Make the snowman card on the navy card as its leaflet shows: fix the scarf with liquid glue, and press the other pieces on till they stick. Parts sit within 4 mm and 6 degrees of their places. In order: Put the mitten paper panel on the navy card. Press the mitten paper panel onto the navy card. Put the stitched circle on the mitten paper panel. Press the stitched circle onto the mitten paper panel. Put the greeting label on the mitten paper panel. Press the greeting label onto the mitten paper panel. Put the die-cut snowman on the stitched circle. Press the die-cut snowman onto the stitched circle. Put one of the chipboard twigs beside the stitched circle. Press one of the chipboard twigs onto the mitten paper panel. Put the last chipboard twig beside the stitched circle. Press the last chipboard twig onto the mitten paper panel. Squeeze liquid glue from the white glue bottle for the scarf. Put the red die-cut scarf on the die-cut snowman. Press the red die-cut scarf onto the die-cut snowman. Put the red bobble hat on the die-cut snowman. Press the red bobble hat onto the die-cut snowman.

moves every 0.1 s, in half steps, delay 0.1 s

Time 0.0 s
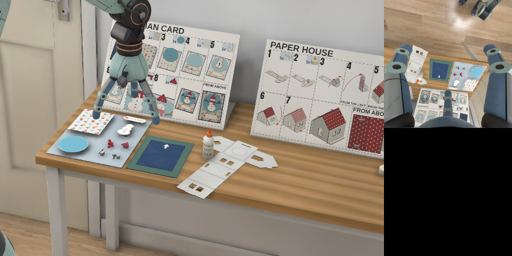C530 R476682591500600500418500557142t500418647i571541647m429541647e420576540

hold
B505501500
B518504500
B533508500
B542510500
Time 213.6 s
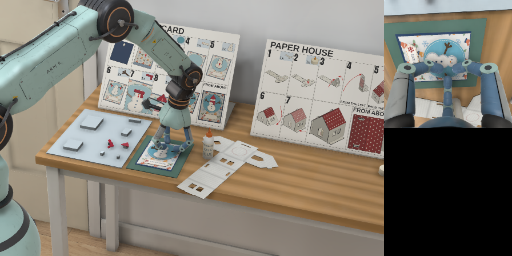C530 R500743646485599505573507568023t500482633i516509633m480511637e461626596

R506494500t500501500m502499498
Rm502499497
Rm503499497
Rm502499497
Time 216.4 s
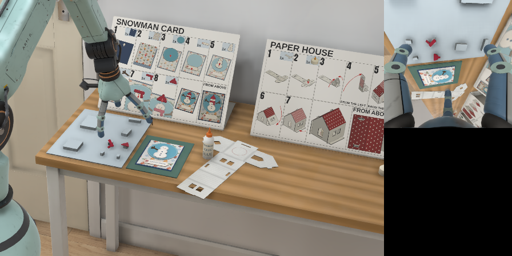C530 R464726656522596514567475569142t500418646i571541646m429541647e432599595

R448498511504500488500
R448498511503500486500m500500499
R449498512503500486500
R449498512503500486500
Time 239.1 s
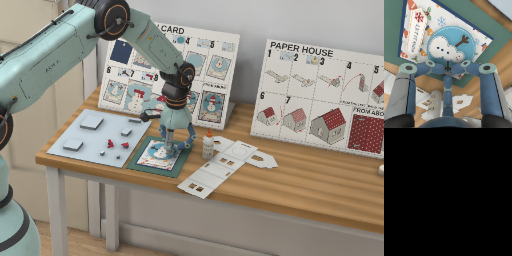C530 R504745646500600500531500595016t500484632i514508632m486508633e459626597

R499500513521498493500
R499500513519500494500
R499502513512500497500
R500504511
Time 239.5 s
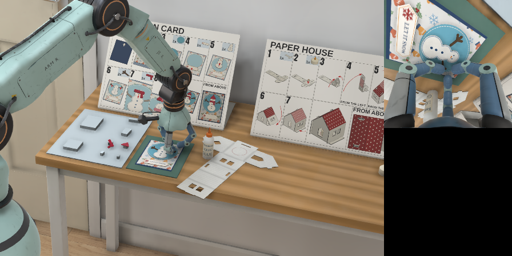C530 R504745649504599512530487595016t500484632i514508632m486508633e459622596

R500508504
R500508500
R499508498
R499510498
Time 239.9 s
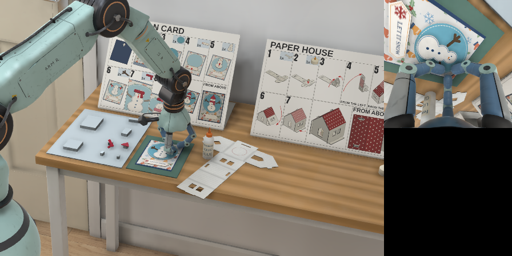C530 R504747650504599513530486594015t500485632i514508632m486508633e459623596

R499510498t500499502
Rt500498503
Rt500497504
Rt500496504
hold
Rt500495505
hold
Rt500494505
Rt500494505
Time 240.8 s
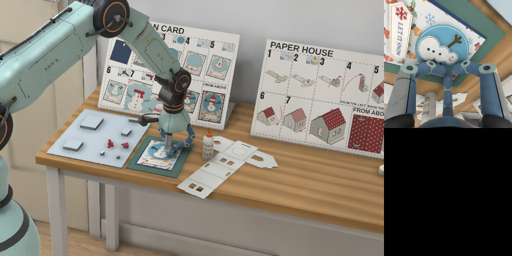C530 R504747650504599513530486594015t500486631i514508632m486508633e459624596

Rt500494506
R497500499
R499490498t500493506
R498486494
R496482491
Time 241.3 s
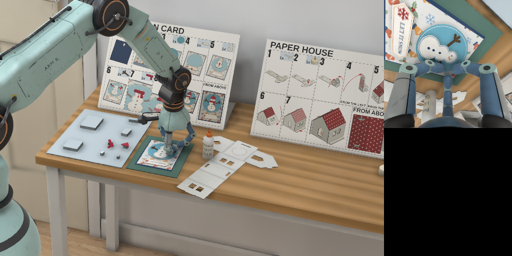C530 R503745649504599513530486594018t500481636i514508632m486508633e458622596

R496484491t500502498
R499488492t500504496
Rt500504496
R499498498t500503498
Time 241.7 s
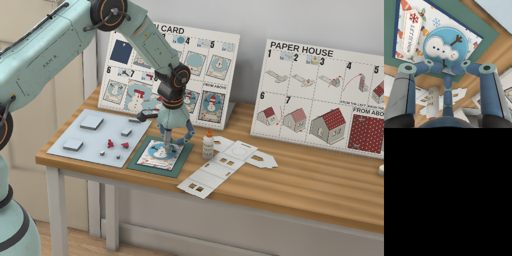C530 R503742648504599513530486594017t500482634i514508632m486508633e458619595

hold
hold
hold
R496490502t500497500i503502500m498502500
R488480503500504500500
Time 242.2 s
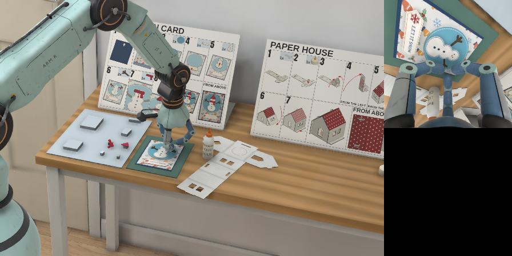C530 R503742647504599513530486594016t500484633i514508632m486508633e458619594

R467482503498516501500
R441488505497532503500
R416494507496552506500m499500500
R397500508496566506500
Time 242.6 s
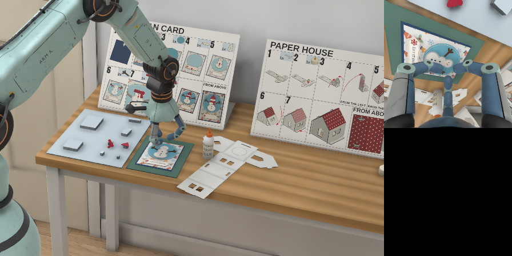C530 R493738648505599511546488588022t500481633i516510632m484510633e453614595

R385502511494572507500
R387502510495574509500
R400502509495574509500
R412504506493574509500
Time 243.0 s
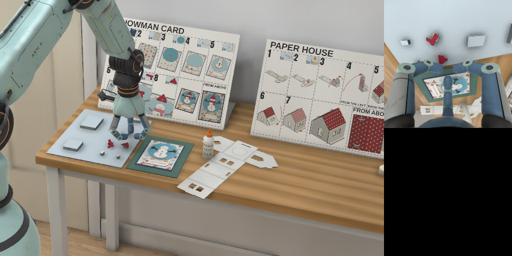C530 R469739651504600505586494551022t500481633i517510632m484509633e442609599

R433508506495560509500
R454510504496546506500
R477510501497528503500
R492510501499514503500
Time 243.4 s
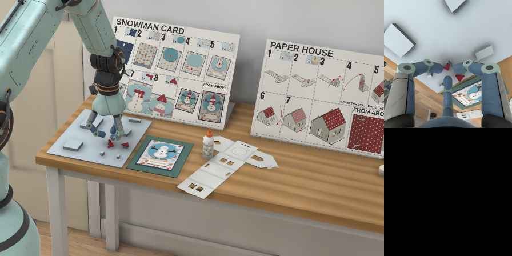C530 R456740652501600500599499512022t500481633i517510632m483509633e435609602

hold
hold
R500500500
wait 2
R498508496t500496500i503502500m497502500
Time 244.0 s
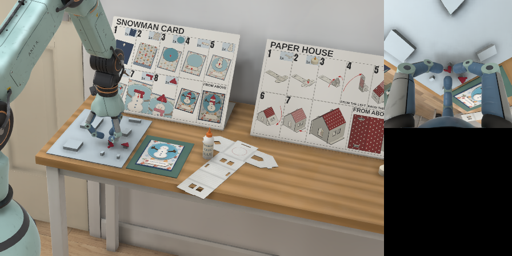C530 R455742652500600500600500508022t500481633i517510632m483509633e435610603

R497516493
R498516494m497502500
R498514496
R499510498i501500500
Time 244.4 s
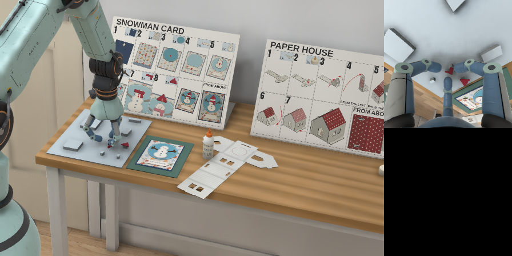C530 R455744651500600500600500508029t500477633i519511632m481511633e436611603

R499504498
R498502494
R496500491
R496500491
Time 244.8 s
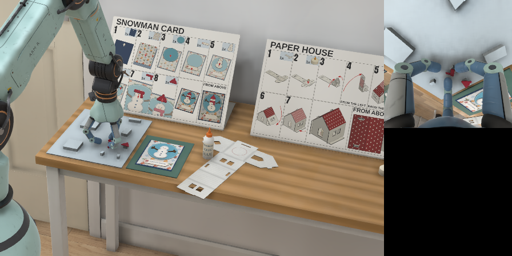C530 R454745650500600500600500508030t500477633i520511632m480512633e436611604

R494500492
R494500490
R495500489i497498499
R495502489i495497498
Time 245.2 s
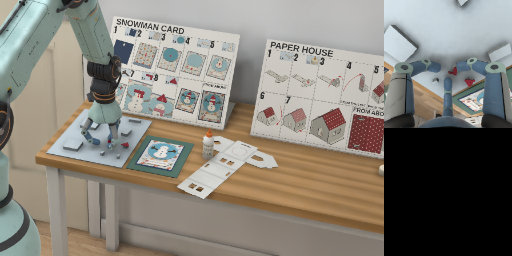C530 R453745648500600500600500508033t500477633i524514634m480512633e435610603

R495502487i493496497
R495496489i491496496
R500490489i488495496
R510484492i486494494
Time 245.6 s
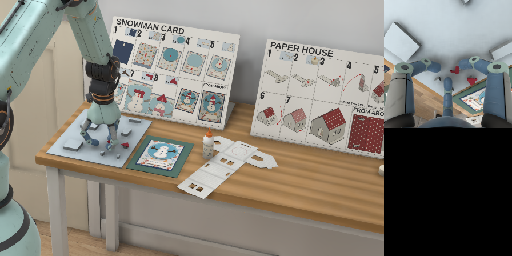C530 R453745647500600501600500508036t500477633i528515636m480512633e435609602

R517482493i484494493
R517484499i499499499
R511490500i504501502
R506496500i505502502
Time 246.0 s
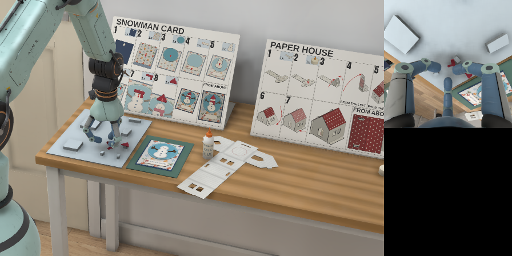C530 R456741646500600500600500508026t500477633i515509630m480512633e436607600

hold
hold
hold
hold
R498504505500486500500t500496500i504502500m497502500
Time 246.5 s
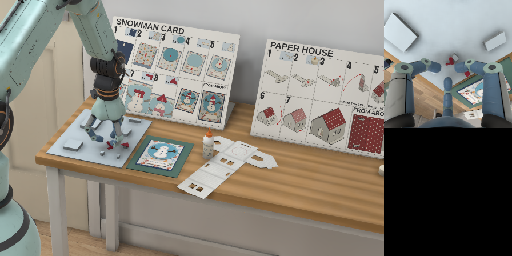C530 R456741646500600500600500508030t500477633i519511632m480512633e436607600

R496508510500470500500
R496510510500452500500m497502500
R495510509500440500500
R496512506500446500500
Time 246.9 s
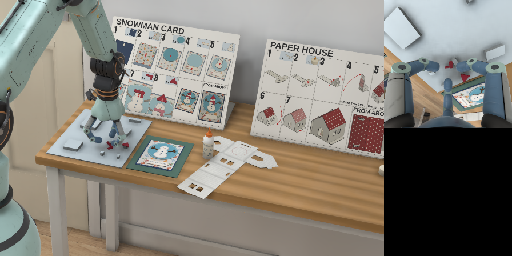C530 R456742648500600500596500529037t500474633i523513632m477513633e436608601

R498514505500458500500
R500516504502474499500
R499516503502486499500
R499514498
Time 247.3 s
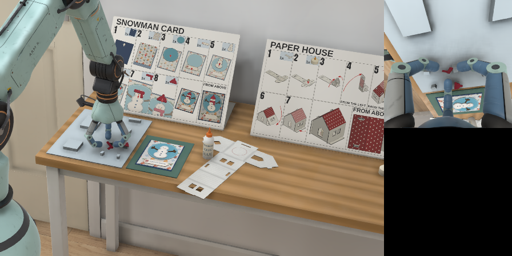C530 R455745649500600500581500558038t500473633i523513632m477514633e436611603

R500510500
R500508500
hold
R500504500
